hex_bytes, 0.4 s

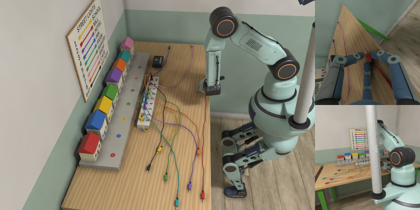R 259 1011 1227, 2 57 82, -2 82 -57, 22, tips 0 -18 147, 17 8 147, -17 9 147. Base. Camera 1790, -1 69 72, 100 2 0

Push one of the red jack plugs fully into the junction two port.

80B8217E4800800800F428008468017BB7D78018477D7802800800800
